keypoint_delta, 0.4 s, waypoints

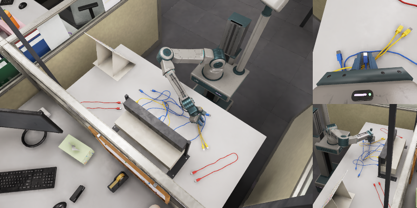R 264 1399 608, 49 84 -25, -48 2 -88, 20. Base. Camera 1431, -3 88 48, 100 4 0

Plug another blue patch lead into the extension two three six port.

R491516506500501502496500495 B500500500
